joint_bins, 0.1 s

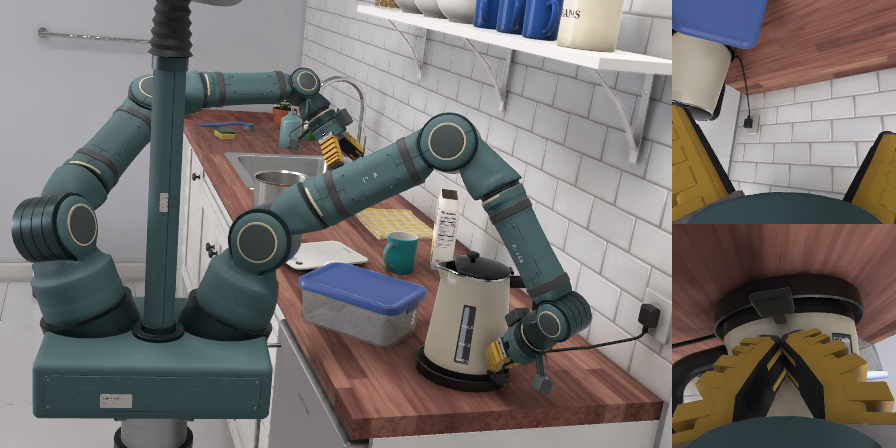R joints 112 31 -9 95 43 79 -162, -55 -609 986, 66 19 -73, -28 96 0, 0. L joints -29 68 53 58 -25 65 -53, 407 -388 1229, -32 -57 -76, 86 -51 3, 87. Torso joints 165. Camera -1371 -18 1624, 94 -19 -28, -17 -98 10

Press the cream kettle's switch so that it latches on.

128 131 128 127 129 126 127 0 128 128 128 128 128 128 128 255 128
